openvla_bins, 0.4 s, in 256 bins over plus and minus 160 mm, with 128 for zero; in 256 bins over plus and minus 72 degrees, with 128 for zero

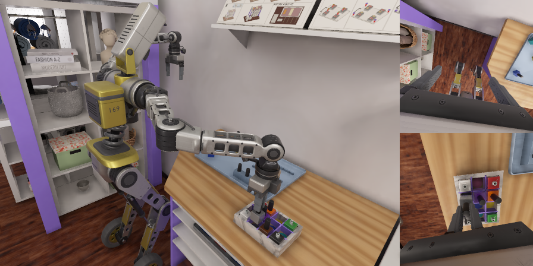R 189 229 737, -5 90 43, 67 -29 68, 16. L -148 -333 1354, -5 90 43, 69 35 -64, 110. Base. Camera 628, 5 -90 -43

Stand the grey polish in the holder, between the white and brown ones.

127 133 131 128 127 127 0 128 128 128 128 128 128 255 128 128 128
